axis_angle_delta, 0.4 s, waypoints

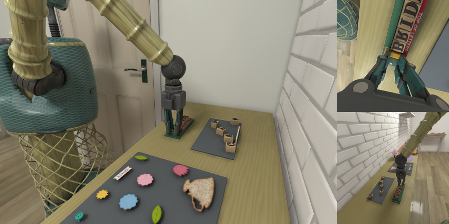R 690 -312 39, 0 1 -100, 94 -34 0, 22. Base. Camera 739 -929 355, -10 92 -38, 99 11 -1

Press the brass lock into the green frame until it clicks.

position: 0.1 -0.1 0.1; gripper: 4.0
base: 0.0 0.0 0.0
